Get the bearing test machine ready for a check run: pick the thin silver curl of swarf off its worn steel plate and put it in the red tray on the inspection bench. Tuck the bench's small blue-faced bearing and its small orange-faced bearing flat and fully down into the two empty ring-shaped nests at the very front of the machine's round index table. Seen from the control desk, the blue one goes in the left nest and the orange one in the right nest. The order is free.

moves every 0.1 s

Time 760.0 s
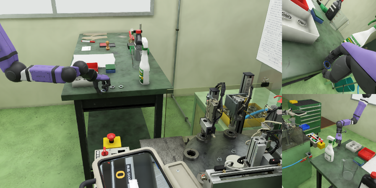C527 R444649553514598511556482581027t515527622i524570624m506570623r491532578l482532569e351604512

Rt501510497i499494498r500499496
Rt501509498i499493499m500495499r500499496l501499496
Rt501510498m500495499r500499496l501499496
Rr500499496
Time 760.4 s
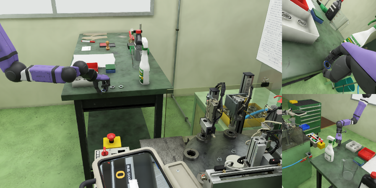C527 R444649553514598511556482581024t515529622i523568623m506568623r492530573l483530563e351604512

Rt501510497r500499496l501500496
Rr500499496l501500497
hold
R499497502r500499496l500500498
R498492504
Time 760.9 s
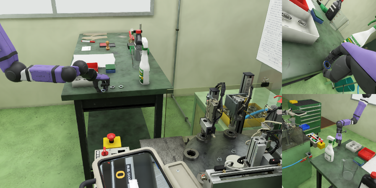C527 R443648553514598511556483581023t515529622i523568623m506567623r492529568l484530559e351604512

R498488506501502500500t502510497r500500496l500501498
R498487507503505500500
R496484508505508499500
R494479507506511498500r500500497
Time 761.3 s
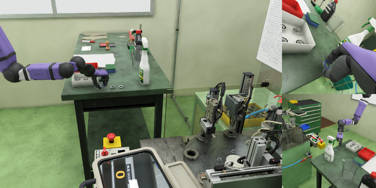C527 R442642556516598515563478575023t515529622i523568623m506567623r492529566l483531557e348605513

R486476503507512497500
R478474497509513495500
R471475490509513493500
R468478487507511492500
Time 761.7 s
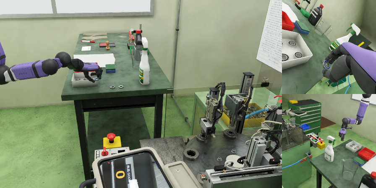C527 R433631555527594522573465558023t515529622i523568623m506567623r492529565l483531557e330608514

R473483488505508493500
R482488491504506495500
R492493495
hold
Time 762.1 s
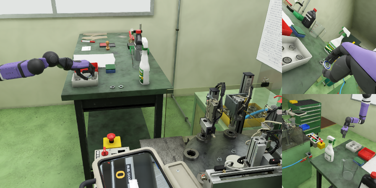C527 R426626552534591524575458551023t515529622i523568623m506567623r492529565l483531557e315608515

hold
hold
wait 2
B501500498
B503501492
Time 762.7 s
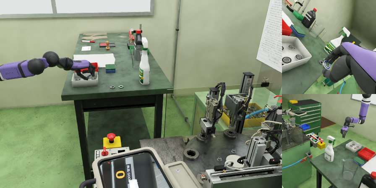C527 R427626551534591524575458551023t515529622i523568623m506567623r492529565l483531557e316608515

B507503484
B511505475
B515507466
B519509458
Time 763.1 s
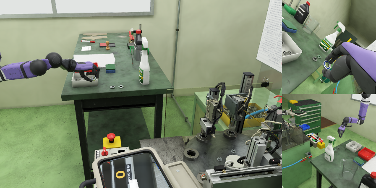C527 R435626543536591521579458545023t515529622i523568623m506567623r492529565l483531557e320608517

B523511451
B525514444
B528517438
B530520432
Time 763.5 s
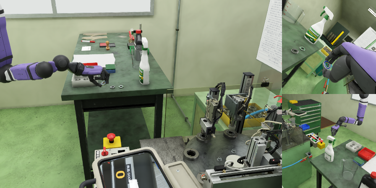C527 R451627526539591514585458531023t515529622i523568623m506567623r492529565l483531557e332608519

B532524427
B533527423
B533530420
Rt500510497i500494499 B532533418
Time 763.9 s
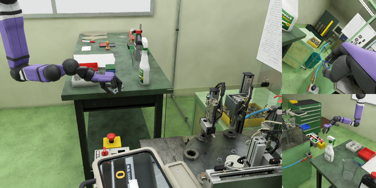C527 R468626503542591505590458510023t515529622i523568623m506567623r492529565l483531557e351608523

B531536416
B529538416
B526540416
R499500500 B523540418
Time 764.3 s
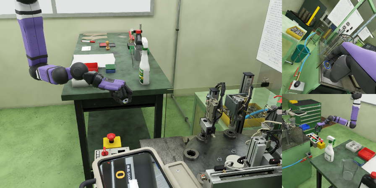C527 R481626480542591495590458488023t514529622i524568623m506567623r492529565l483531557e372608527

B520539420
R500500499499501500500 B516538424
B512537428
R500500501 B510535433
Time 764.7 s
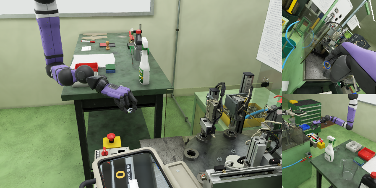C527 R485627463540591486586458470023t514529622i524568623m506567623r492529565l483531557e390608531

B508531439
B505527445
R499500501500500500500 B503524452
B502520459
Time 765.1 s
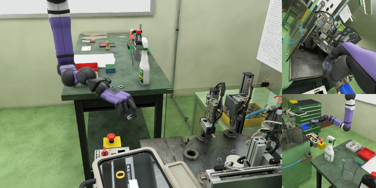C527 R486626449536591479579458455023t514529622i524568623m506567623r492529565l483531557e404608534

Rt502510497m500495498 B501516468
B500511476
B500507485
B500503493
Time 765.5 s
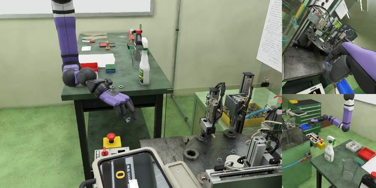C527 R485626445535591476575458450023t515529622i524568623m506567622r492529565l483531557e409608535

hold
hold
hold
R509499493501500501500
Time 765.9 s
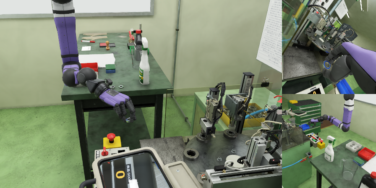C527 R485626445535591477576458450023t515529622i524568623m506567622r492529565l483531557e409608535

R519498486501500502500
R531496477502500503500
R537496473503501503500
R542495468502501503500
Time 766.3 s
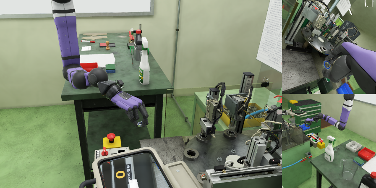C527 R498625434531593480577463448023t515529622i524568623m506567622r492529565l483531557e414608521

R544496468502500504500
R544496468503500505500
R544496466504500506500
R544499466505500507500
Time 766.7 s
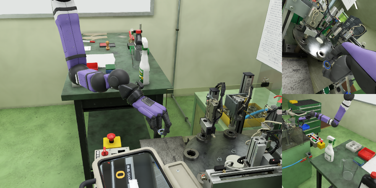C527 R517624420523596485580472446023t515529622i524568623m506567622r492529565l483531557e428603502

R544501466505499509500
R539504469506498511500
R532507473507497512500
R522507480506498510500
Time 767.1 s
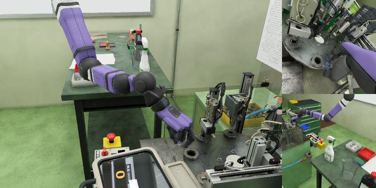C527 R532627408508600495584491447023t515529622i524568623m506567622r492529565l483531557e445589482

R515506488505498507500
R507505495
R502501497500500501500
hold
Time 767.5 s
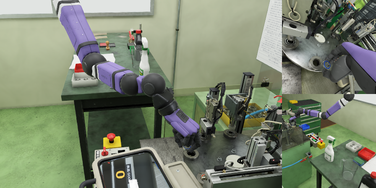C527 R534628406503600498585496448023t515529622i524568623m506567622r492529565l483531557e451582477

hold
R507504504
R513509509
R515510510
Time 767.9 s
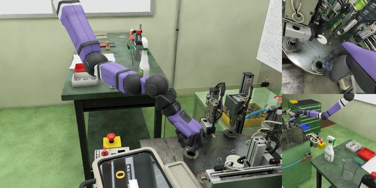C527 R538630408503600498585496448023t515529622i524568623m506567622r492529565l483531557e452582478

R510510506
R506510503t502511497
R502510502
R500506500
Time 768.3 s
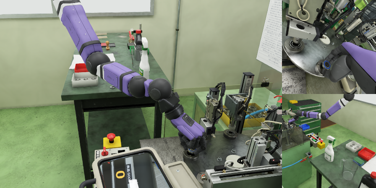C527 R540634410503600498585496448023t516529622i524568623m506567622r492529565l483531557e454582479

hold
hold
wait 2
R500501500
R499502500
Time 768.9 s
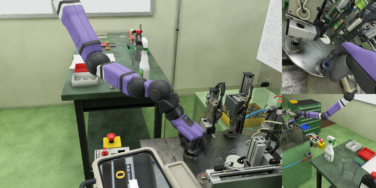C527 R540635410503600498585496448023t516529622i524568623m506567622r492529565l483531557e454582479

R499503500
R500503500
R500503500
R500500500
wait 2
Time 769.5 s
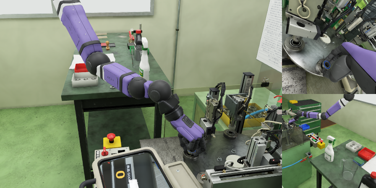C527 R540635409503600498585496448023t516529622i524568623m506567622r492529565l483531557e454582479

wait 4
R499500501
hold
hold
hold
Rt500508497i499496499m500497499
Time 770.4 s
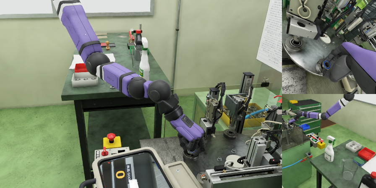C527 R540635410503600498585496448023t516529622i524568623m506567622r492529565l483531557e453583479

Rt500503499i500499500m500499500r500500499
Rt500499500i500501500m500501500r500500501
Rt500498500i500502500m500502500r499500500
Rt500497500i500503500m500503500r500500499
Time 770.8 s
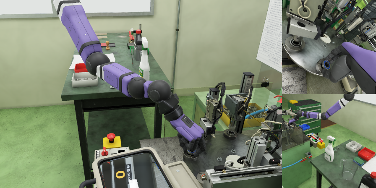C527 R540635410503600498585496448025t516528622i525570623m506568623r492529565l483531557e453583479

Rt500496500i500504500m500504500r500500499
Rt500495500r500500503l500500506
Ri499502500l499500505
Rt499498500m500501500r499502509l499501509
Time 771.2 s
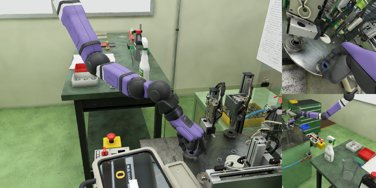C527 R540635410503600498585496448034t516523622i524574623m506572623r492529568l483531560e453583479

Ri499499499m500501500l500500505
Rr500501505l500501504
Rr500501503l500501502
Rr500501503l500501502
